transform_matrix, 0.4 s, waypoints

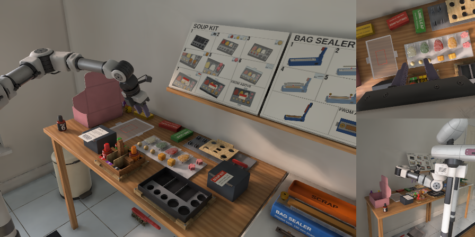R 672 -374 198, 38 -19 -91, -42 -91 1, 42. Base. Camera -241 -779 660, 87 23 -44, 28 -96 3
matrix: 0.825 -0.422 0.377 0.672 -0.378 -0.907 -0.186 -0.374 0.421 0.011 -0.907 0.198; gripper: 0.042
base: 0.000 0.000 0.000

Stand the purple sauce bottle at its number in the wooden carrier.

matrix: 0.872 -0.421 0.249 0.811 -0.401 -0.907 -0.131 -0.359 0.280 0.014 -0.960 0.270
